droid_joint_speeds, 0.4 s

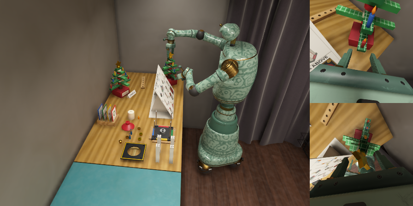R joints 107 26 -97 57 -118 115 9, 609 -231 1103, 0 1 -100, -28 -96 -1, 80. L joints 53 9 -74 93 37 -65 -124, 498 -126 911, 54 -55 -64, -70 -71 2, 54. Torso joints 353. Base. Camera 164 1825 1954, 23 -79 -56, -96 -28 0

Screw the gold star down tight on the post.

[0.09, -0.03, -0.19, -0.01, 0.20, -0.11, -1.94, 0.27, 0.06, -0.05, -0.01, -0.08, 0.00, 0.00, -0.04, 0.51, 0.000, 0.000, 0.000, 0.000]
